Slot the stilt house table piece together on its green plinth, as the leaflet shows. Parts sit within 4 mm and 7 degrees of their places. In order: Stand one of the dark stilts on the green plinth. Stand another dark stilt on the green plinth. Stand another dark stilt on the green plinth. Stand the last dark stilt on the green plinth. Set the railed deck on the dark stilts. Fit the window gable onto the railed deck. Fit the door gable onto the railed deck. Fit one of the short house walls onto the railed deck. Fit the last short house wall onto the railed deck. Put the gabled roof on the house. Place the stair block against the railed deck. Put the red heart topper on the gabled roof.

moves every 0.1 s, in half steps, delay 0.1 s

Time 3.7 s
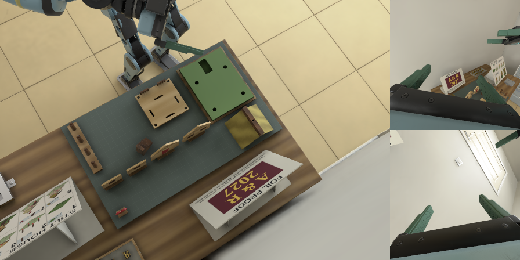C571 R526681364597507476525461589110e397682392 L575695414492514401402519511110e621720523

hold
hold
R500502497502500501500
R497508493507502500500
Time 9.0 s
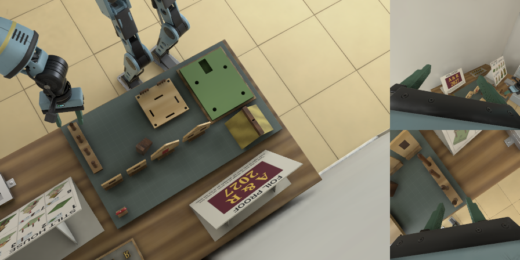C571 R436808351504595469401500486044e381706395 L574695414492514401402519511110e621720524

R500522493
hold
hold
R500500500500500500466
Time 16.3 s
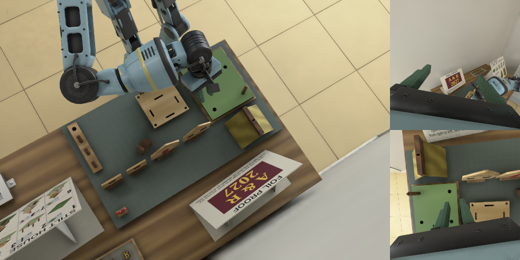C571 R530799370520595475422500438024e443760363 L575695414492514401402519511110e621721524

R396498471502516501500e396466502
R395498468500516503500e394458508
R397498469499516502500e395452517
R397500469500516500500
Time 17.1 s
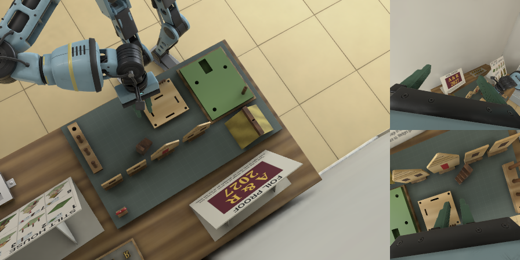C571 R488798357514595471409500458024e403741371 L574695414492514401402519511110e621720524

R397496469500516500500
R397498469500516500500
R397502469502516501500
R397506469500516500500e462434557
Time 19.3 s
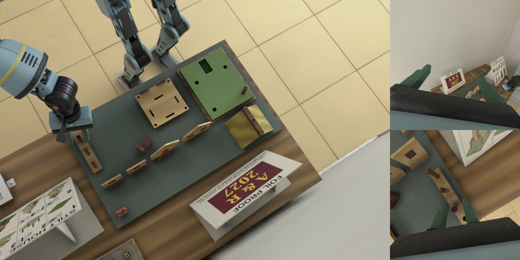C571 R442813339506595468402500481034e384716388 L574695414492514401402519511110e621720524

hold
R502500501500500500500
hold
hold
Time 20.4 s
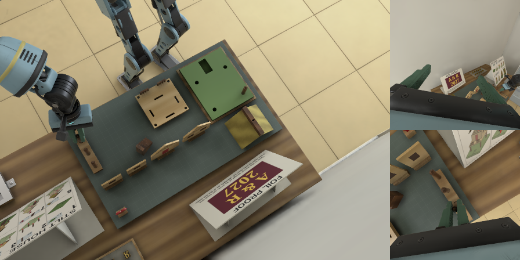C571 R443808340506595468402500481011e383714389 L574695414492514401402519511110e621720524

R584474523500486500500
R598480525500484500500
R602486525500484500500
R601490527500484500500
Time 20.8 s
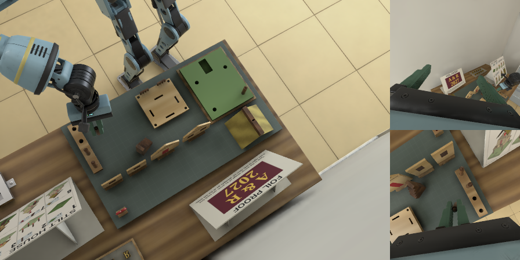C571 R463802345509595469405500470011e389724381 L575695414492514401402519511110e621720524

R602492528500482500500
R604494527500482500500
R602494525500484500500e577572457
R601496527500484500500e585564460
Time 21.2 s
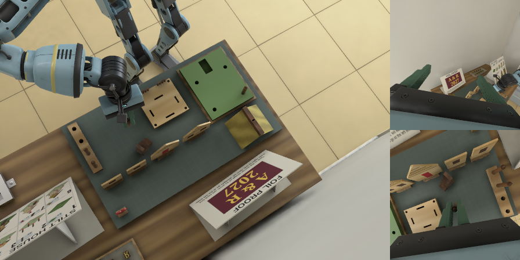C571 R485800351513595471409500458011e403741371 L574695414492514401402519511110e621720524

R602498528498484499500e590560466
R602502528500484500500e596556472
R604500527500482500500
R602504528500482500500
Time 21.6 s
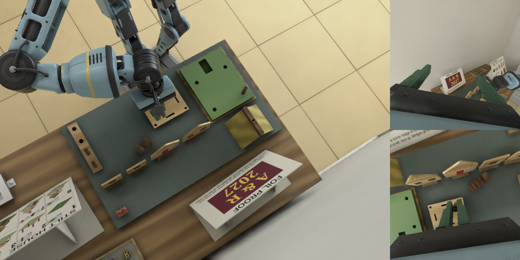C571 R505799356516595472414499449011e418751366 L574695414492514401402519511110e621720524

R601506527498484499500
R601506527498484499500
R600510529500484500500
R596514526501484498500
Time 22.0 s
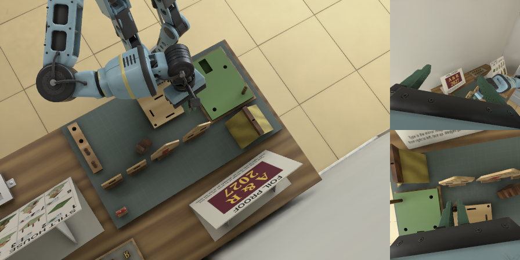C571 R527800362519595474421499438011e441759363 L574695414492514401402519511110e621720524

R577516520500486497500e570510505
R553516515498490499500
R529512508
R512510504
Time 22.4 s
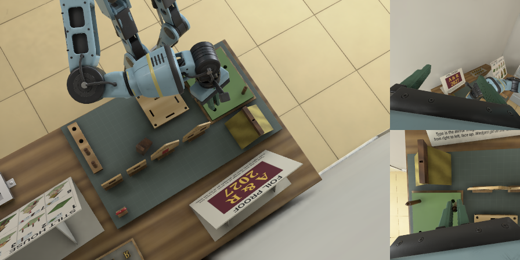C571 R544804367522594476428499431011e456762365 L575695414492514401402519511110e621721523

hold
R500504500
hold
R500502500
hold
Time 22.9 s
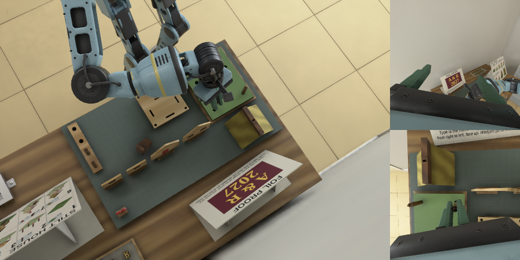C571 R546805367522594476428499430011e458763365 L574695414492514401402519511110e621721523

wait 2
R501506498500498500500
R501512498500498497500
R501512498
R500508500
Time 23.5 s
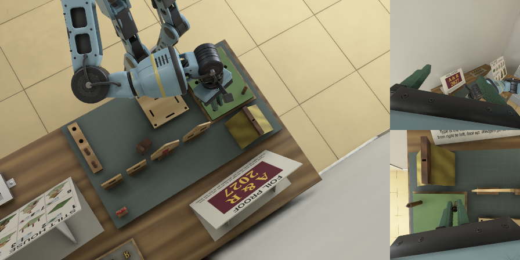C571 R546807367524594476429500430011e457764366 L575695414492514401402519511110e621721523

R500508500
R500510500
R500514500
R500518500
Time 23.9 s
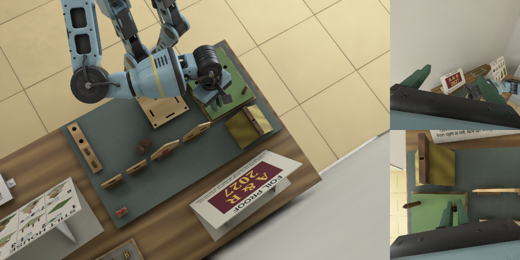C571 R546809367524594476429500430011e457765366 L575695414492514401402519511110e621721523

R500512500
R500504500
hold
hold
R500502500500500500513
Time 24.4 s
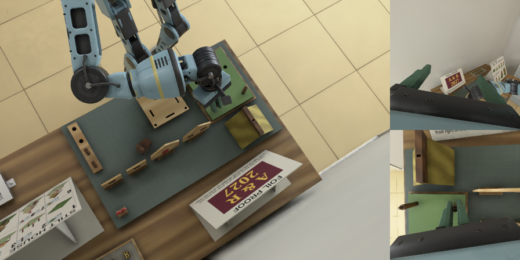C571 R546811367524594476429500430011e457766366 L574695414492514401402519511110e621721523

hold
hold
hold
R500484500
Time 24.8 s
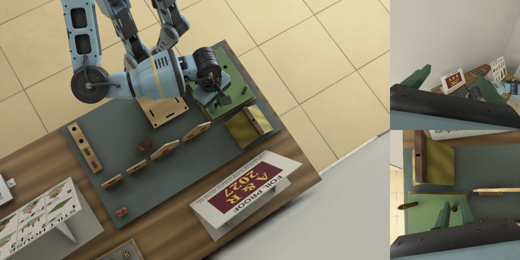C571 R546811367524594476429500430024e457766366 L575695414492514401402519511110e621721523

R500456500
R486442495500502500500
R460448487500506500500
R430464475500512500500
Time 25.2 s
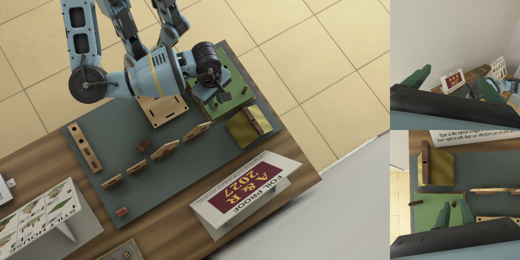C571 R542801366523594475428500431024e454762364 L575695414492514401402519511110e621721524

R405482468502516501500e412474489
R393496464502518501500e399472495
R392498463500518500500e393470503
R391498464499518502500
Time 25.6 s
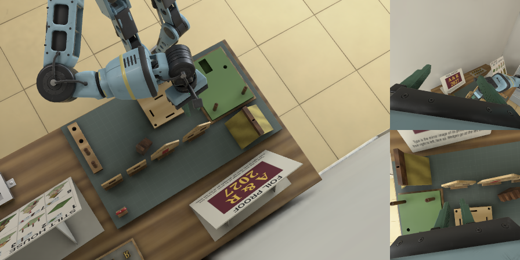C571 R523799359520594473420500440024e438757363 L574695414492514401402519511110e621720524

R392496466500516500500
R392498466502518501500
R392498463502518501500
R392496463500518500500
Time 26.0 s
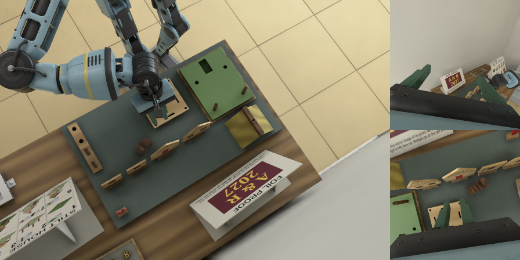C571 R499798351516594471413500451024e415749366 L574695414492514401402519511110e621721524

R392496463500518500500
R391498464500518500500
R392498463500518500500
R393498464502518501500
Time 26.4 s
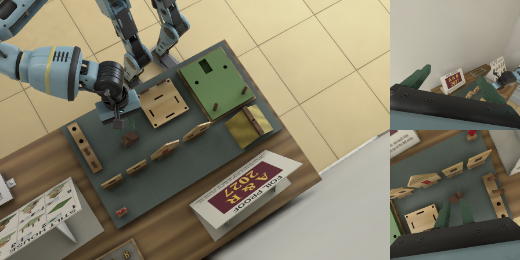C571 R472798342512594468406500465024e392729378 L574695414492514401402519511110e621721524

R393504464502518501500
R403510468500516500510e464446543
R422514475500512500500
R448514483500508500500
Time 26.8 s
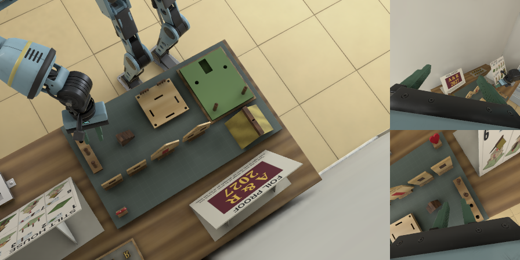C571 R453799336509594468403500475034e385718385 L574695414492514401402519511110e621721524

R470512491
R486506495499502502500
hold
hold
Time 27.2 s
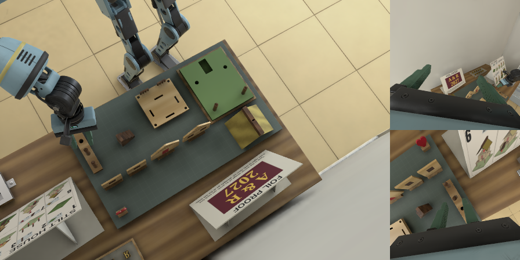C571 R447801334507594467403500478034e384715388 L575695414492514401402519511110e621721524

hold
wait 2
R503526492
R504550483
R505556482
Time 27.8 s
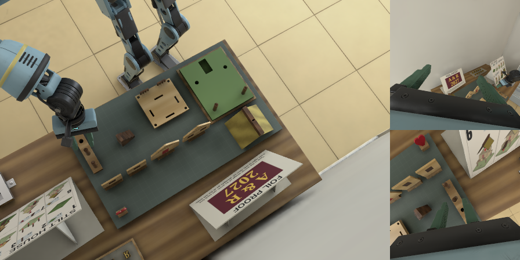C571 R448805333507594467403500478034e384716387 L574695414492514401402519511110e621720524

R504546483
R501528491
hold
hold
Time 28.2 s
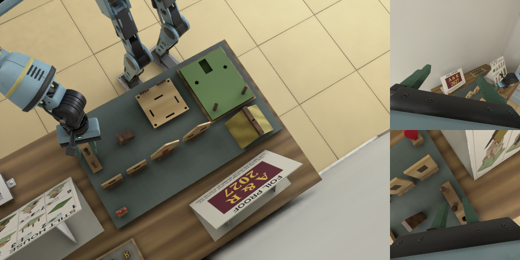C571 R448813330507594467403500478034e387722383 L574695414492514401402519511110e621720524

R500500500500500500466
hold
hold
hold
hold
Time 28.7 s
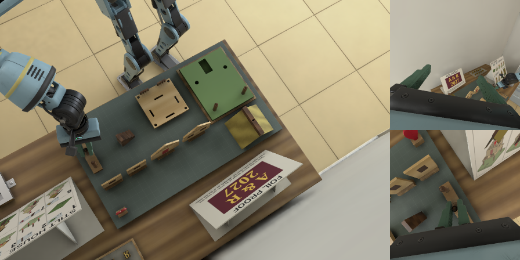C571 R448813330507594467403500478011e387722383 L574695414492514401402519511110e621720524

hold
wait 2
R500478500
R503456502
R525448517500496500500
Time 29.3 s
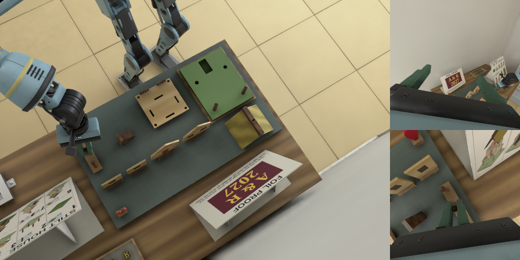C571 R448811330507594467403500478011e387721383 L575695414492514401402519511110e621721524

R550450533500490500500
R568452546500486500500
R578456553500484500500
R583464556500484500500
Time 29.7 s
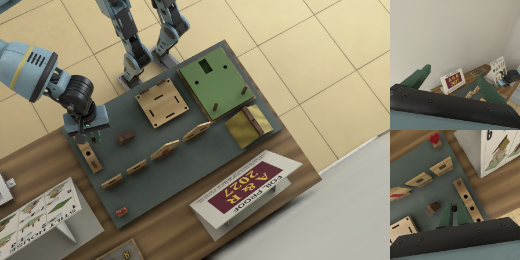C571 R458800337509594468404500472011e387720384 L574695414492514401402519511110e621720524

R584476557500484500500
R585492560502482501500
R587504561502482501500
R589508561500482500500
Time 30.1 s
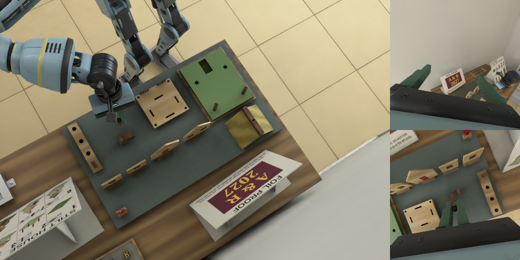C571 R476794349513594469409499460011e393730377 L574695414492514401402519511110e621720524

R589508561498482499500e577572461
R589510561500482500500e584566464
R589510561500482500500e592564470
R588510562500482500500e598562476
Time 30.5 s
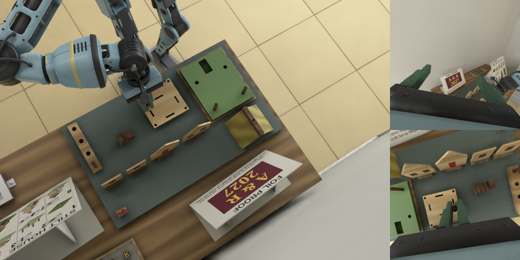C571 R498796364517594471416499446011e415749367 L574695414492514401402519511110e621720524

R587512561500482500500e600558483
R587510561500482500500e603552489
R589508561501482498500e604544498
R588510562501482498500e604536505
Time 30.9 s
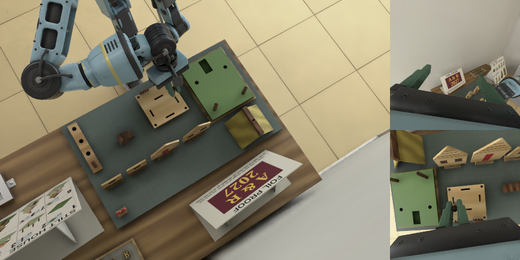C571 R515798376520594473423499437011e432759364 L574695414492514401402519511110e621721523

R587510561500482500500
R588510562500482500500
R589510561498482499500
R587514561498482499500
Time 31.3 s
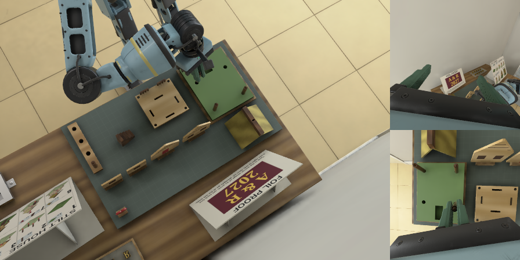C571 R537801391524594477433499426011e460767368 L575695414492514401402519511110e621720524

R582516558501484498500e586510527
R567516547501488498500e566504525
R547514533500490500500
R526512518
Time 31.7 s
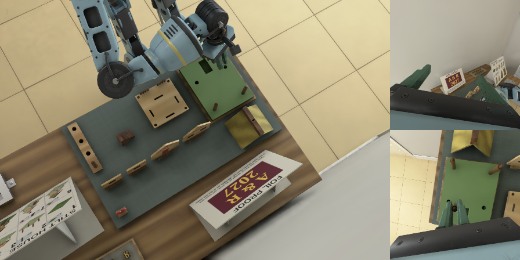C571 R552804402526594479441499419011e473769372 L575695414492514401402519511110e621721523

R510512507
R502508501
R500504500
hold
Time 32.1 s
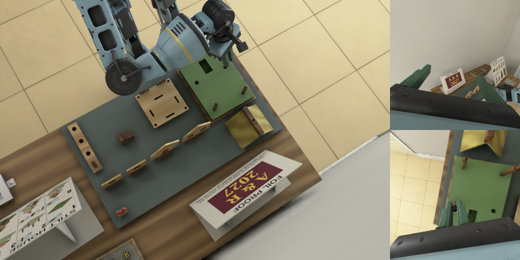C571 R555806404527594480443499418011e477770374 L574695414492514401402519511110e621720524

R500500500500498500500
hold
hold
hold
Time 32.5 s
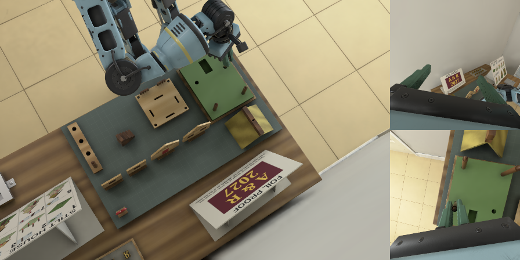C571 R555806404527594480444499417011e476770374 L574695414492514401402519511110e621720524

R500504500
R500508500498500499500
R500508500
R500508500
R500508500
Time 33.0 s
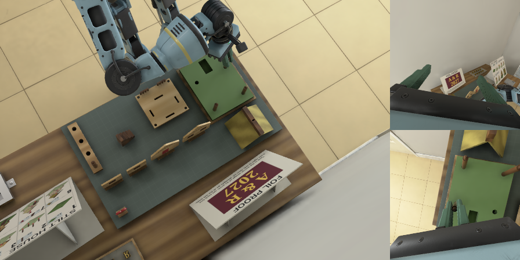C571 R556807404528594479444498417011e476770375 L575695414492514401402519511110e621720524

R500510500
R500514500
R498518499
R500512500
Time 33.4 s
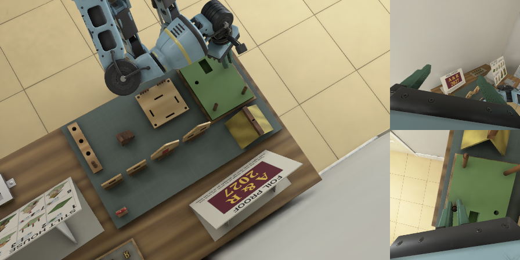C571 R556810404528594479444498417011e476771375 L574695414492514401402519511110e621720524

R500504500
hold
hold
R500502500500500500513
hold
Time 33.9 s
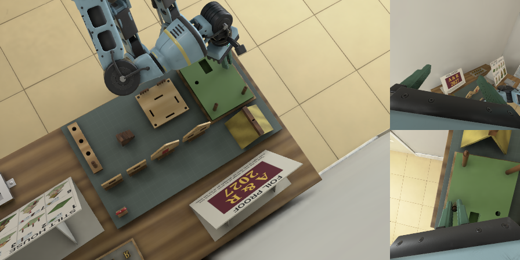C571 R555811404528594479444498417011e475772375 L574695414492514401402519511110e621720524

hold
hold
R500484500
R500456500
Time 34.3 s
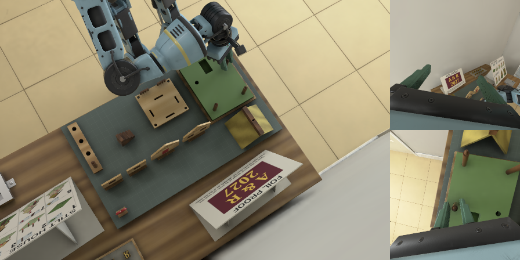C571 R555811404528594479444498417024e475772375 L575695414492514401402519511110e621720524

R490440490501502498500
R468448475500506500500
R447464458500510500500
R429480445500514500500e427482465
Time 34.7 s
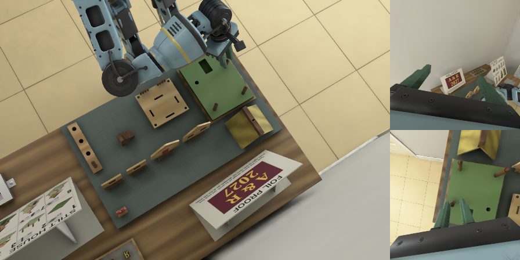C571 R552801402528594479442499419024e474768372 L575695414492514401402519511110e621720524

R417492437500516500500
R417496434500518500500
R417496434502518501500
R416498436502516501500
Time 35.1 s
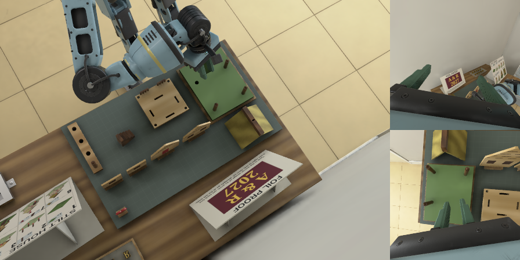C571 R536798389526593476433499426024e455765366 L574695414492514401402519511110e621721524

R416496436500516500500
R417496434499518502500
R418496435499518502500e403454502
R418496435500516500500
